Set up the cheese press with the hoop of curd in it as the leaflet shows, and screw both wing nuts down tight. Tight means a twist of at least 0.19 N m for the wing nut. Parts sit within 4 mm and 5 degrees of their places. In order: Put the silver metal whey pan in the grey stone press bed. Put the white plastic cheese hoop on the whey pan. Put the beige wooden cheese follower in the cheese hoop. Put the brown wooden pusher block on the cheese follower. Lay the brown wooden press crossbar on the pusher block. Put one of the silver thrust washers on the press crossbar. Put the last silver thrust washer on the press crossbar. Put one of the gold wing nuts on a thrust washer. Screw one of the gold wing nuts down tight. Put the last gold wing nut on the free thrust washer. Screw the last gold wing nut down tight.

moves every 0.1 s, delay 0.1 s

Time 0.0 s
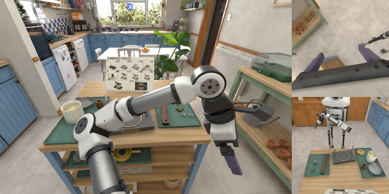C532 R565582304549585481456505411110e458578322

hold
R500498500
R500493500e500493500
R500485500e500485500
R500478500e500478500
R500473500e500474500
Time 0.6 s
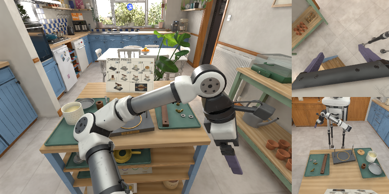C532 R565581304549585481456505411110e458577322

R500474500e501474500
R500475500e500476500
R500479500e500479500
R500480500e500480500
R500481500e500481500
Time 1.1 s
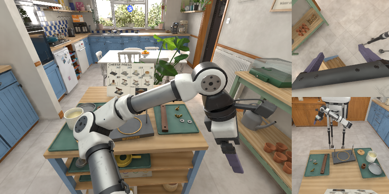C532 R565580304549585480455505411110e458576322

R500480500e500481500
R500483500e500483500
R500483500e500483500
R500483500e500483500
R500483500e500483500
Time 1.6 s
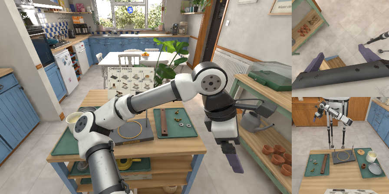C532 R565579304549585480456505411110e458576322

R500486500e500485500
R500490500e499488500
R500496500
hold
hold
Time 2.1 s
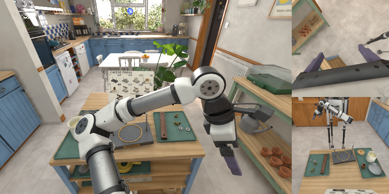C532 R565582304549585481456505411110e458579322

hold
hold
B502502500
B507508500
B515517500
B523526500
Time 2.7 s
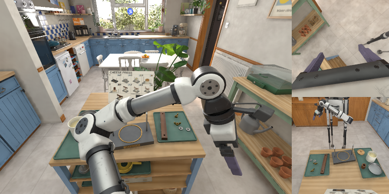C532 R565582304549585481456505411110e457578323

B530533500
B533536500
B534537501
B531535501
B527530500
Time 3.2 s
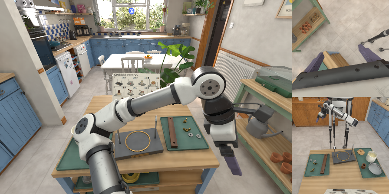C532 R565582304549585481456505411110e456578324

B520522500
B511512500
hold
hold
hold
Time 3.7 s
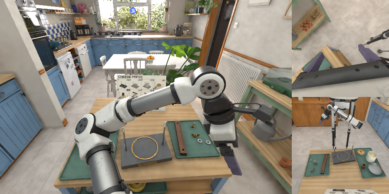C532 R565582304549585480456505411110e458578322

hold
hold
hold
hold
R494500506500497500460
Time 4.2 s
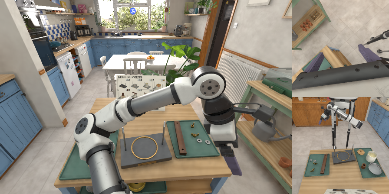C532 R565582304549585481456505411110e458578322

R487500513501494500460
R476500522501490500460
R467499529501486500460
R461499535502483500460
R458499538502482501460
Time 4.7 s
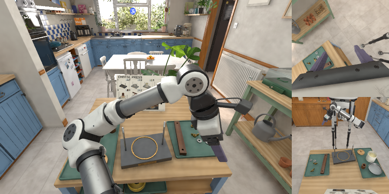C532 R554582314552585490471506405072e445581314

R457500539502482501460
R457500539502482501468
R457500539502481501500
R456501539501481501500
R456502539501481501500
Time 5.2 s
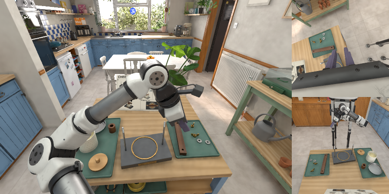C532 R532582335551586510503509400024e432584300

R456504539502481502500
R456506539502481502500
R456507539502481502500
R456509538502481502500
R457511538502481502500
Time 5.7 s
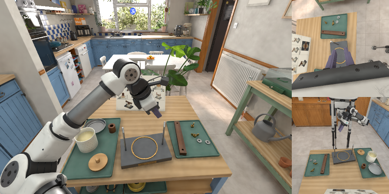C532 R509584355543586527535512407024e425585290

R457513537501481502500
R457514537501481502500
R457516537501481502500
R457517537501481502500e498505496
R457519536501481502500e499506498
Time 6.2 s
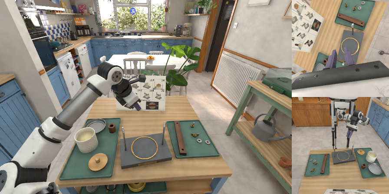C532 R487592374528587541564515424024e423586286

R458521535501481502500e501506501
R459523534501481503500e502505503
R460523534501481503500e503503505
R460526534501481502500e504504507
R460527534501481502500
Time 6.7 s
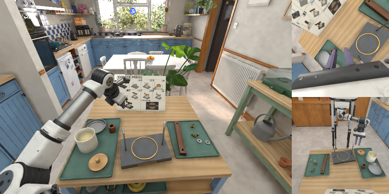C532 R465603392510587548585518450024e424589288

R460527533500481502500
R461527532500481502500
R461527532500481502500
R462530531500481503500
R465533529500480503500
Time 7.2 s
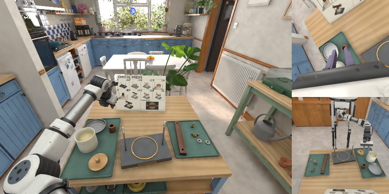C532 R444617409491587548596520480024e429590296

R468539526500480503500
R473544522500479503500
R478548517499479502500
R486549511499480502500
R492546507500483502500
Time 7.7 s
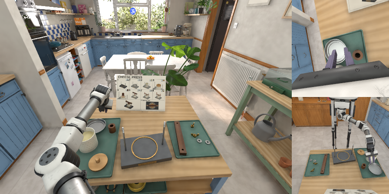C532 R429638419472587540596524515024e439596307

R497535503500487502500
R499522501500492501500
R501510500
R501505500500499500500
hold
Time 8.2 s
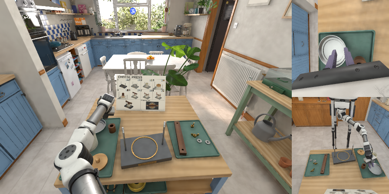C532 R427651421464587534592526530024e443600310

hold
R500500500
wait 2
R500505502
R500511504
R501520505
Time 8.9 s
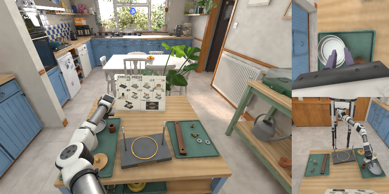C532 R427654421464587534592526531024e444601311

R501525505
R501525504
R500520502
R500515500
R500511499
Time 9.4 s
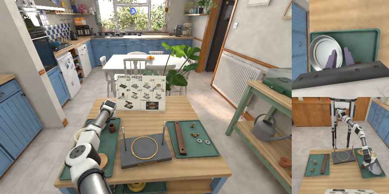C532 R427664423464587534592526531024e448605312

R500506499
R500502500
hold
hold
R500500500500500500476
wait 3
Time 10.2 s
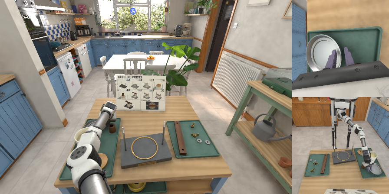C532 R427666423464587534592526531024e448606312

hold
hold
hold
hold
hold
hold
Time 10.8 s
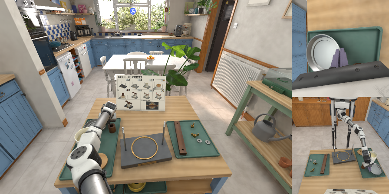C532 R427666423464587534591526531003e448606313

R500496500
R500489500
R501478501501501499500
R502466501500503501500
R507456502500504501500
R514450504500504501500
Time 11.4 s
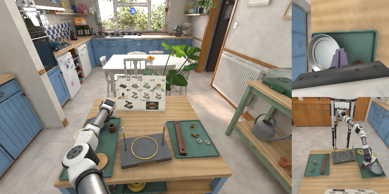C532 R428656423465587535592525528003e445600311

R521449507500504500500
R529452509500504501500e507482509
R536458510500505501500e511483513
R543465512500505501500
R545468513500504501500
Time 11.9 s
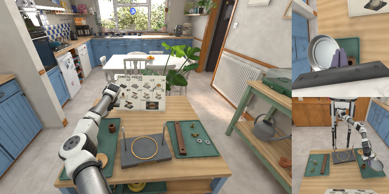C532 R442632427468587538594525522003e448590316

R548471514500504501500
R547472513500504501500
R548473513500504501500
R548472512500504501500
R549473510500504501500
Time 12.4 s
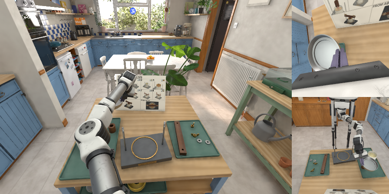C532 R467618434471587540596526515003e462582324

R550475506500505501500
R552477500500506501500
R551482490500506500500
R549488479500506500500
R542496469500506501500e487507494
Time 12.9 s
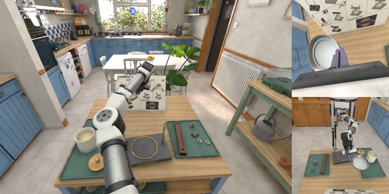C532 R493607433474587543596526506003e469577328

R535503460500506501500
R526511454499506500500
R519515450499505500500
R513519448499505500500
R509521447500504501500
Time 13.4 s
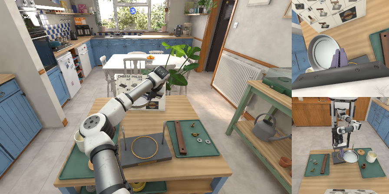C532 R508610411479587545597526496003e456582321

R506522447499504501500
R505523447499504501500e475521481
R505522449499504500500e477518481
R506524449500504500500e478506481
R505528451499504500500e480502482
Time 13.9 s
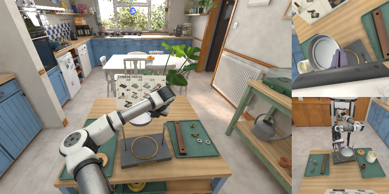C532 R512623385482587547596526489003e444591312

R505535456499504501500e483509484
R504542465499504501500e488520486
R503545475500504501500
R502541485500503500500
R501533492500502500500
